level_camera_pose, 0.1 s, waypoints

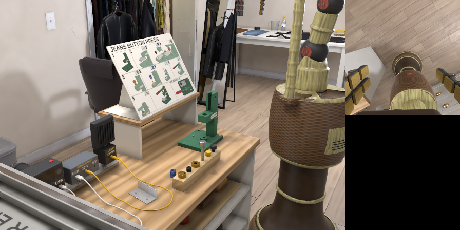R 429 204 2059, 0 100 0, 89 0 46, 132. Base. Camera 668, 0 36 93, 100 0 0
R607551765500600500589500546132 B500500500

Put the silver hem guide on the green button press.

R607551764500600500589500546132 B447522524
